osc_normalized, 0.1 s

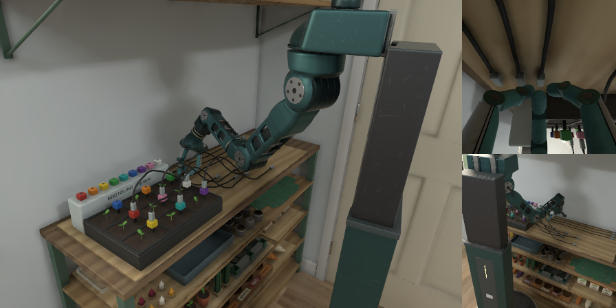R 570 -140 897, 9 57 -82, -80 53 28, 17, tips 0 -16 153, 19 11 152, 11 -6 131. Base. Camera -101 779 1476, 41 -82 -41, -89 -46 3

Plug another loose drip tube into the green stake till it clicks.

[0.000, 0.000, 0.000, 0.000, 0.000, 0.000, 0.78, 0.000, 0.000, 0.000, 0.000, 0.000, 0.000, 0.000, 0.000, 0.000, 0.000, 0.000, 0.000]
